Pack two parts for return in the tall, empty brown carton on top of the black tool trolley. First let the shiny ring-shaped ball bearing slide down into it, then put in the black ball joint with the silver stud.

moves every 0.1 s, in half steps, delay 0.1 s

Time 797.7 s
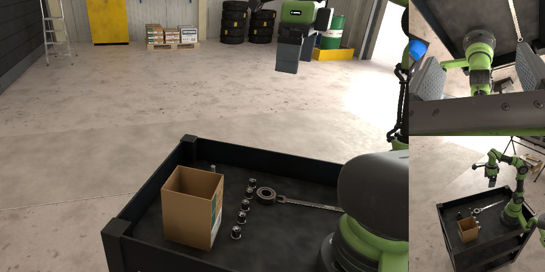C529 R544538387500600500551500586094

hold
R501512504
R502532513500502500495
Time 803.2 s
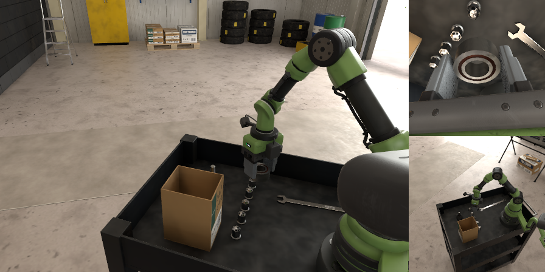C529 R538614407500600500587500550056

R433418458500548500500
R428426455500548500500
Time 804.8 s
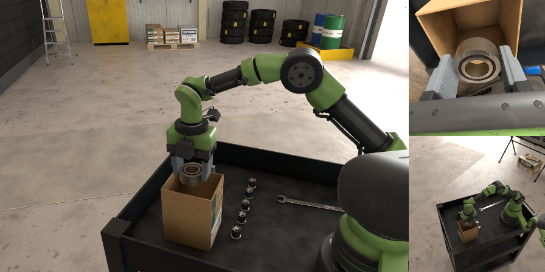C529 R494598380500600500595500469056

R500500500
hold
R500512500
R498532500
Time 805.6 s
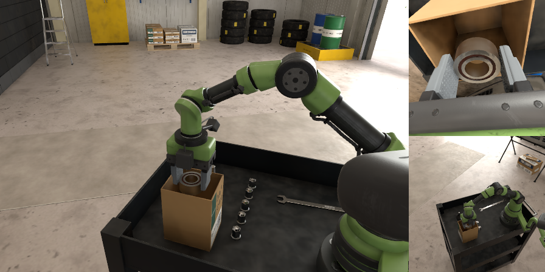C529 R494606380500600500595500469056

R500600500
R500596500
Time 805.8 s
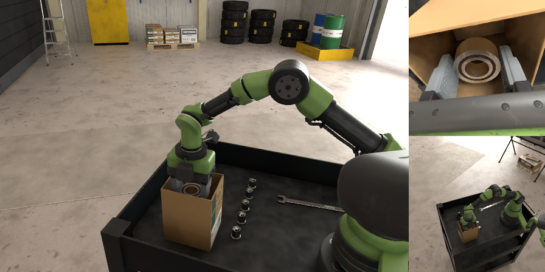C529 R494614379500600500595500469056

R502586500
R502570500
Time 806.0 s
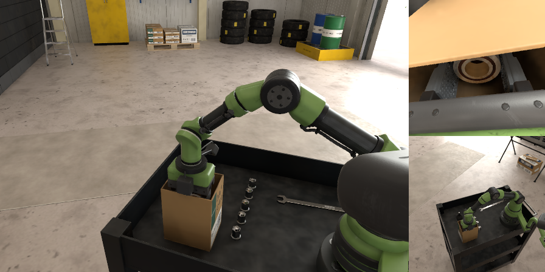C529 R494623379500600500595500469056

R500550500
hold
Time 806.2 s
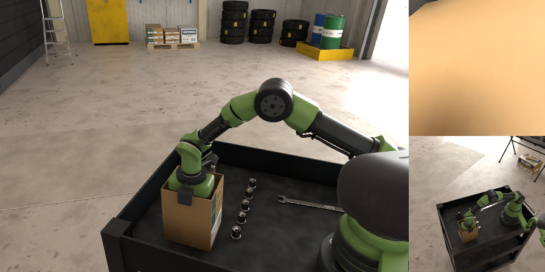C529 R494630379500600500595500469056

R500510500
hold
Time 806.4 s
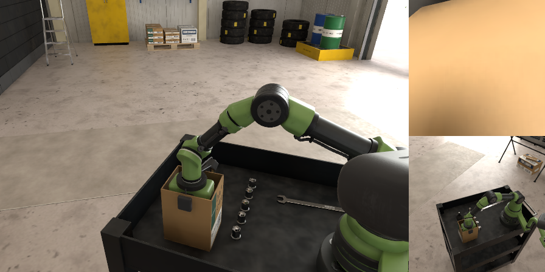C529 R494633379500600500595500469056

hold
R500498500
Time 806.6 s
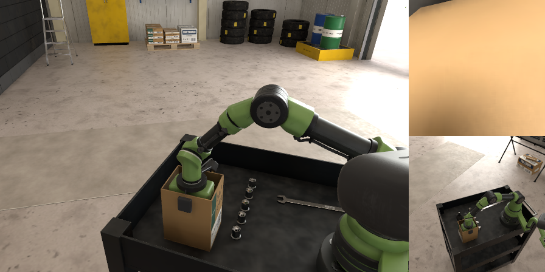C529 R494633379500600500595500469056

R500500500500500500510
R500500500500500500508
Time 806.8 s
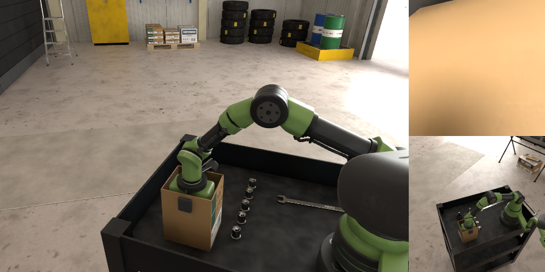C529 R494633379500600500595500469056

hold
hold
